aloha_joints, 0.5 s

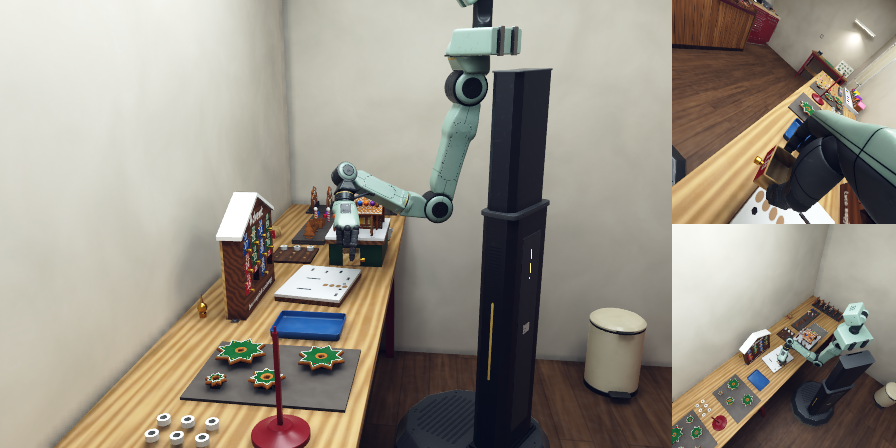R joints -50 8 111 39 -108 -67, 250 390 1002, 1 0 -100, -67 74 0, 34, tips 19 20 149, 19 92 150, 8 54 75, -13 51 68. Torso joints 788. Base. Camera -929 1739 1611, 65 -71 -28, -74 -67 -2
[-0.864, 0.132, 1.933, 0.674, -1.886, -1.170, 0.29, 0.019, 0.020, 0.149, 0.019, 0.092, 0.150, 0.008, 0.054, 0.075, -0.013, 0.051, 0.068, 0.788, 0.000, 0.000, 0.000]

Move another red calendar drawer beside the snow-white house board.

[-1.043, 0.129, 1.801, 0.682, -1.866, -1.354, 0.16, 0.021, 0.036, 0.147, 0.021, 0.076, 0.148, 0.008, 0.053, 0.076, -0.013, 0.051, 0.068, 0.788, 0.000, 0.000, 0.000]
